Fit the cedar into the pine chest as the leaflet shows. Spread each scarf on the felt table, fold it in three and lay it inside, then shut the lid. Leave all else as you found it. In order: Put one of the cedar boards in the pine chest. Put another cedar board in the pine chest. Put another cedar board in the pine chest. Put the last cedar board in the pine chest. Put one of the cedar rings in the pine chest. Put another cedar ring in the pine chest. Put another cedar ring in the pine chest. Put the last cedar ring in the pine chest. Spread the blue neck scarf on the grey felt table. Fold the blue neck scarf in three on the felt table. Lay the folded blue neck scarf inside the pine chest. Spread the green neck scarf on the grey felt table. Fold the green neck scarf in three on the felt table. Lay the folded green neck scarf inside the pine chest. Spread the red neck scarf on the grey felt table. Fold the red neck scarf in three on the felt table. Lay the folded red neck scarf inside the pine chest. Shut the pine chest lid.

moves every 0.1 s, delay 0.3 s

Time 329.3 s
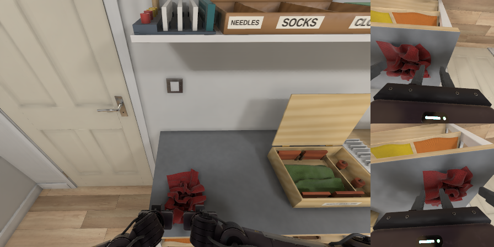C542 R513672304500587549400500501036e600612258 L476671304501587549400500501039e394611243 E500542

R498515499498500500500
R498519499498500500500
R498520498498500500500 L500499499
R498519498498500500500
R499516499498500500500
R500511499
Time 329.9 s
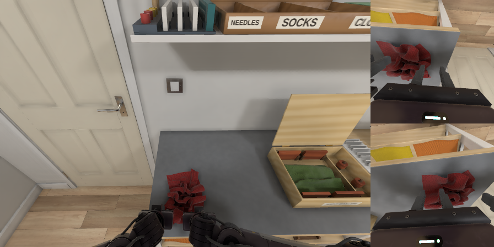C542 R512678304500588547400500501036e598614256 L476671304501587549400500502039e394611243 E500542

R500508498
R500506499
R500504499
R500502499
R501502499
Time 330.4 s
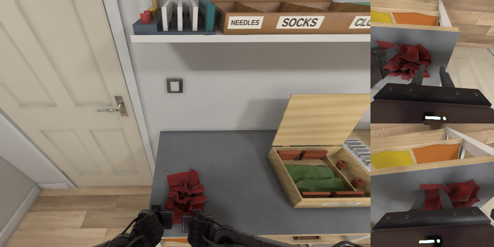C542 R512686303501590544400500501036e596616255 L476671304501587549400500502039e394611243 E500542

hold
R500502499499500500497
hold
R501502499500500500497
hold
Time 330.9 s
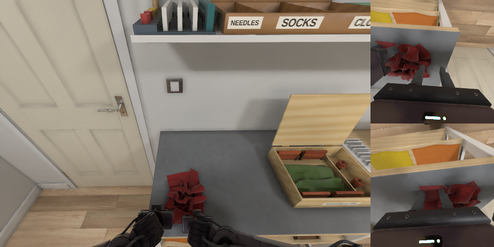C542 R512687304500590544400500501036e596616255 L476671304501587549400500502039e394611243 E500542

hold
hold
R500502499500500500494
hold
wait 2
R501502499500500500495
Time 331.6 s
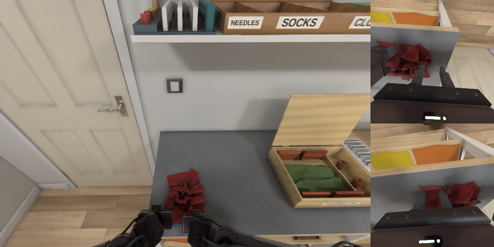C542 R511687304500590544400500501034e595616255 L476671304501587549400500502039e394611243 E500542

hold
hold
R501502499500500500495
hold
hold
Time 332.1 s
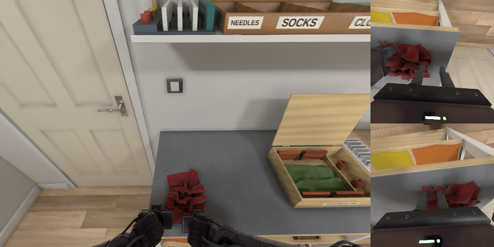C542 R511687304500590544400500501023e595616255 L476671304501587549400500502039e394611243 E500542

R501502499500500500495
hold
hold
R501503499499500500496
hold
